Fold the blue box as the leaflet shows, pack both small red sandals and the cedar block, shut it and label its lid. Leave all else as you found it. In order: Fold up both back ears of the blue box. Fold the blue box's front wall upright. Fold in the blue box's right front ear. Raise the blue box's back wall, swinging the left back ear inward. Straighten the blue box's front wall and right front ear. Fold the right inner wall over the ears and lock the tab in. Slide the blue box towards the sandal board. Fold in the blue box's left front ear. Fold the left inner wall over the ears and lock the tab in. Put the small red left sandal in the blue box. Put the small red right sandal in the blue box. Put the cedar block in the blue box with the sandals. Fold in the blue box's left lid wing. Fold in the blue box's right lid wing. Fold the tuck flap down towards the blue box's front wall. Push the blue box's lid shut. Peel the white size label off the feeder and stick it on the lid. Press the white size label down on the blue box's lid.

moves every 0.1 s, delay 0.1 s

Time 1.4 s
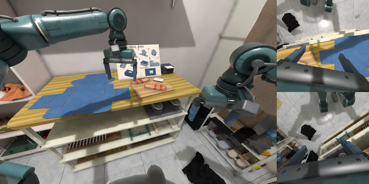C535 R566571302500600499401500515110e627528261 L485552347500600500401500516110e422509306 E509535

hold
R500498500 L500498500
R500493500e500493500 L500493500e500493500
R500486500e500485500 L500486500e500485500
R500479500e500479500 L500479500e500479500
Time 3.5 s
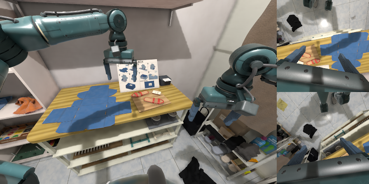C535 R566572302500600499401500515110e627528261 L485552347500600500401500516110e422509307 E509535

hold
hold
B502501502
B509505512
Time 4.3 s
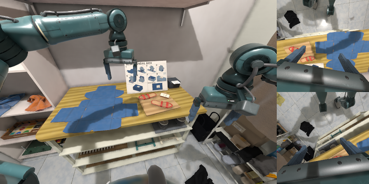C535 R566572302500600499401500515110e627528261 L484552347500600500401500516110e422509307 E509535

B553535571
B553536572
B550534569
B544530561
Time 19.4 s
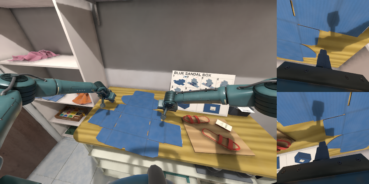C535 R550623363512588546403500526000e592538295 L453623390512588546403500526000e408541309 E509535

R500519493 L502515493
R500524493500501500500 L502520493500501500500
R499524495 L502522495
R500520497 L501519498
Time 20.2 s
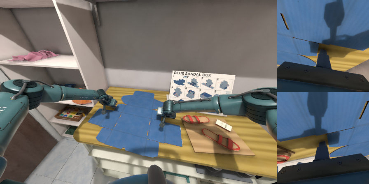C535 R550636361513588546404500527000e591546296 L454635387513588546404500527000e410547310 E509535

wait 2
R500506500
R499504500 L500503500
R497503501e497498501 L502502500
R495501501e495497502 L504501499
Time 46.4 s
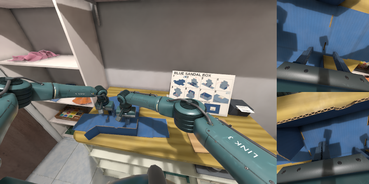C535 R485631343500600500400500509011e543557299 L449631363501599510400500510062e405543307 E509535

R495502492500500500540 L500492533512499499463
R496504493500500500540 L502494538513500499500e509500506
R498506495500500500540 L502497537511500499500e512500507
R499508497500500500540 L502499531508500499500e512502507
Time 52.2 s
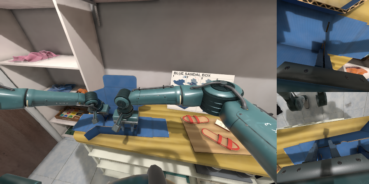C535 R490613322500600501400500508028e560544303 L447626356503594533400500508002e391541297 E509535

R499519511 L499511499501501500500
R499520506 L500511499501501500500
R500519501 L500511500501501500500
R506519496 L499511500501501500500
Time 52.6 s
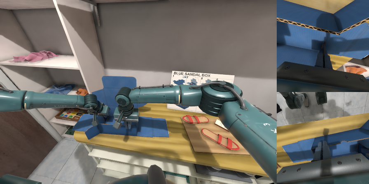C535 R490613324500600502400500508000e560544303 L447626356503592538400500508002e390542296 E509535

R515519489 L499511500501500500500
R532519486 L499510500500500500500
R551519489
R558518493
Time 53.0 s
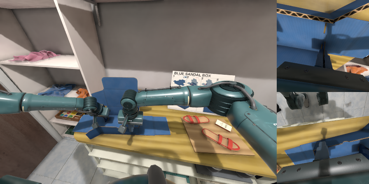C535 R501617318500600501400500507000e571545302 L447626355504591541400500509002e390542294 E509535

R552505500e547495490
R551504508
R551505516
R550506521
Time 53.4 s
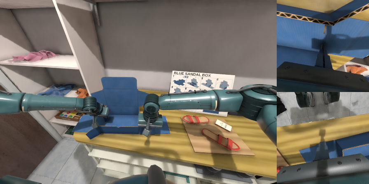C535 R522619321500600501400499507000e590544296 L448627355504591541400500509002e390543295 E509535

R549506523
R549507524
R548509524e521501488
R544513524
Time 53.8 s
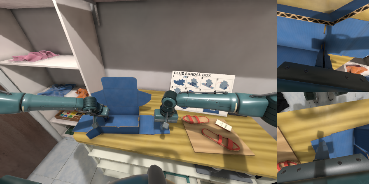C535 R542622330499600500400499507000e602545290 L447627355504591541400500509002e390543295 E509535

R539518524
R529524520
R519526515500500499500
R508522508
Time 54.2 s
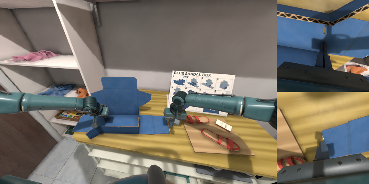C535 R555631338499600500400499507000e604550288 L448627355504591541400500509002e390542294 E509535

R502515503
R499507501
hold
hold
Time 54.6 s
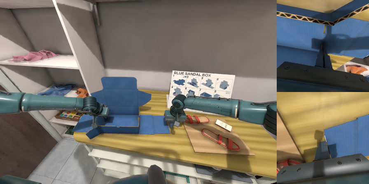C535 R556634339500600500400500507000e604552289 L448627355504591541400500509002e390542294 E509535

R496495500
R492487500500498500500
R483476499500497500500e496486504
R474470498499496500500e491482507
R465468498
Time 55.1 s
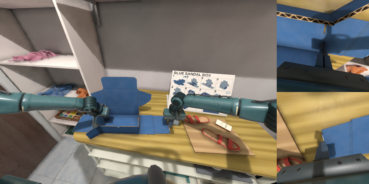C535 R551627338500600501400500504000e602546290 L447626355504591541400500509002e389542294 E509535

R460470498
R456472498500500500500
R455474497
R454478498e469488513
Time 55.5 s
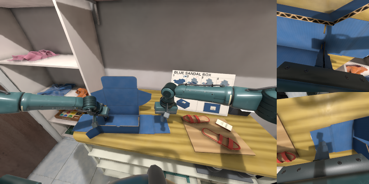C535 R534614337500600500400500503000e592541296 L448626355504591541400500509002e390542294 E509535

R452483499e464489513
R450491500
R452499500
R461505501
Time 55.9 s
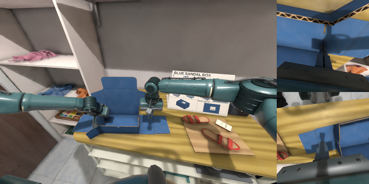C535 R515608336500600500400500503000e576539301 L448626355504591541400500509002e390542294 E509535

R471509502
R484512504
R494513505
R499512507
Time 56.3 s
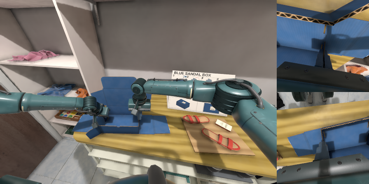C535 R504612337500600500400500503000e568543302 L448626355504591541400500509002e390542294 E509535

R500508508
R500507505
R500506503
hold
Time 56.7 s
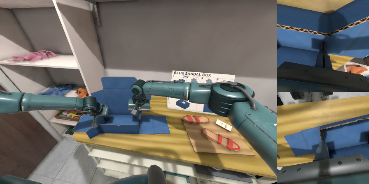C535 R504614340500600500400500503000e567544302 L448626355504591541400500509002e390542295 E509535

hold
hold
R500501499
R501497500
R507490502
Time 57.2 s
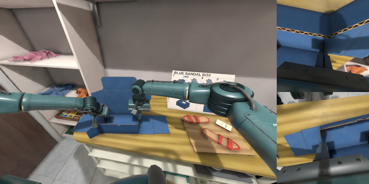C535 R504613340500600500400500503000e567544302 L448626355504591541400500509002e390542294 E509535

R516485504e515489498
R529488504e526489496
R541495505e533491494
R548504506
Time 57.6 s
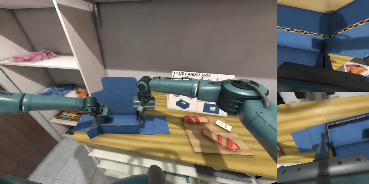C535 R515610341500600500400500503000e577541301 L448627355504591541400500509002e390543295 E509535

R550509506
R551513506
R551516506
R549518506
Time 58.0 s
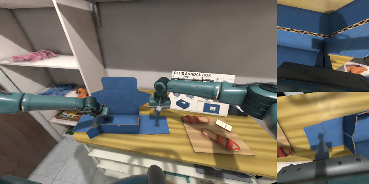C535 R536614343500600500400500503000e592543296 L448627355504591541400500509002e390542295 E509535

R547520505e526507487
R541526504e520508489
R534532502
R524535501
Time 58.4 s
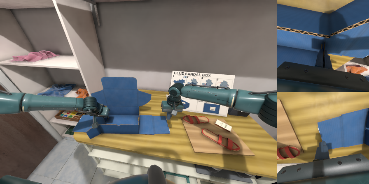C535 R554624345500600500400500503000e601547291 L448627355504591541400500509002e390543295 E509535

R515531501
R507524501
R502515501
hold
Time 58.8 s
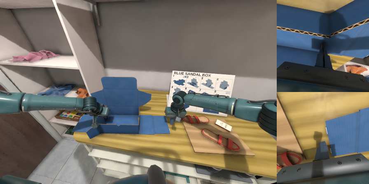C535 R558634345500600500400500503000e601553290 L448627355504591541400500509002e390542295 E509535

R499502501
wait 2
R499501501
R499502501
R499504501
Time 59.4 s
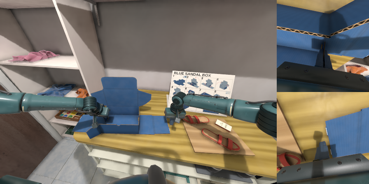C535 R558635345500600500400500503000e601553290 L448627355504591541400500509002e390542295 E509535

R499505501 L497508499497500501500
R498506501
R498506501 L497508500496499500500
R498505501
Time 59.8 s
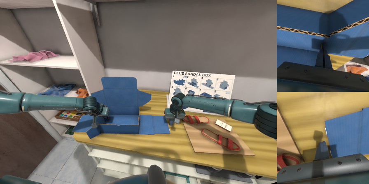C535 R557637345500600500400500503000e600554291 L447627355504591541400500510002e390542295 E509535

R499504501 L497507500496499501500
hold
hold
hold
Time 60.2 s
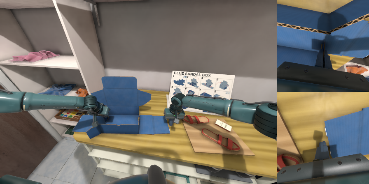C535 R557637345500600500400500503000e600554291 L447627355504592539400500510002e390542295 E509535

R497504501 L497508499
R495503501
R492502501
R489501501
R490501501
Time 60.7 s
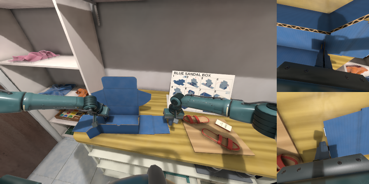C535 R555637345500600500400500503000e599554291 L447626355504592539400500509002e390542295 E509535

R493501501
hold
hold
R496498501
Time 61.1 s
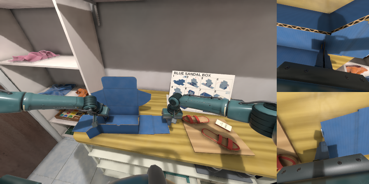C535 R554637345500600500400500503000e598554292 L447627355504592539400500509002e390542295 E509535

R496494501 L498508499
R495488501e501490500
R495483501
R492480501
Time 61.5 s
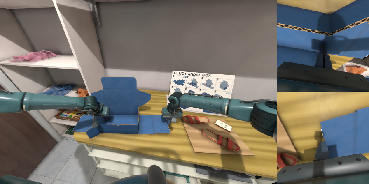C535 R553633345500600500400500503000e598552292 L447628355503592539400500509002e390543295 E509535

R490479501
R487479501
R485480501
R484483501
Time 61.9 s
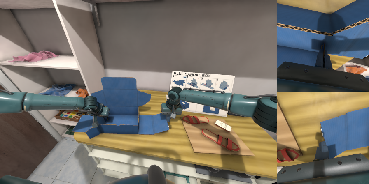C535 R550625345501600500400501503000e598548293 L447628355503592540400500508002e390543295 E509535

R484485501
R486490501
R490494501
R494498501
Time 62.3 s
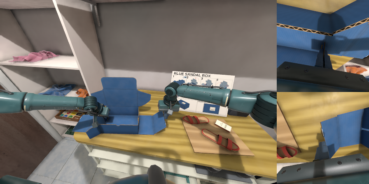C535 R545620345500600500400500503000e596546294 L447628355503592540400500509002e390543295 E509535

hold
hold
hold
R503502501
R509503501
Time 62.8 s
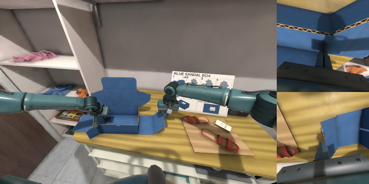C535 R546620345500600500400500503000e596546294 L447628355503592540400500509002e390543295 E509535

R518509501
R523517500e512504493
R522527500
R516532500
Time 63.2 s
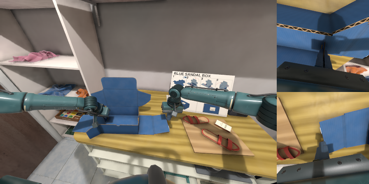C535 R554626345500600500400500503000e600549291 L447628355503592539400500509002e391543295 E509535

R509530500
R505524501
R502515501
hold
